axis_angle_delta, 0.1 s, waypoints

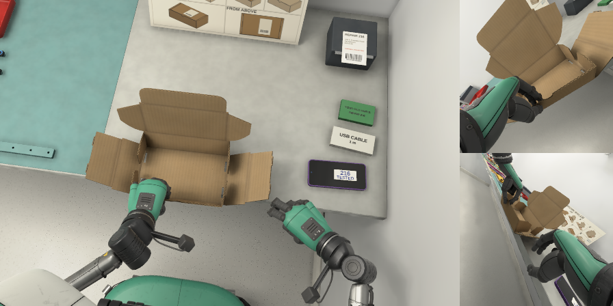R 361 -253 855, 29 31 -91, 57 70 42, 31, tips 15 24 124, 23 70 125, 6 70 125, -10 40 66, -21 39 60. L 371 27 849, 19 1 -98, -98 -3 -19, 0, tips 16 -40 123, 26 -51 125, 6 -52 124, -9 -40 59, -21 -39 54. Base. Camera 148 -140 1829, 34 2 -94, 14 -99 3

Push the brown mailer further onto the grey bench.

right position: 0.1 0.0 -0.1; rotation: -0.80 0.34 -0.49 0.3; gripper: 3.2; thumb: 0.0 0.0 0.0; index: 0.0 0.0 0.0; middle: 0.0 0.0 0.0; little: 0.0 0.0 0.0
left position: 3.9 -0.6 -0.1; rotation: 0.01 0.06 1.00 3.7; thumb: 0.5 -3.3 -1.8; index: -0.7 1.7 -0.9; middle: -0.2 1.5 -0.8; ring: 0.0 -0.1 -0.3; little: 0.0 0.0 -0.1
base: 0.0 0.0 -0.1
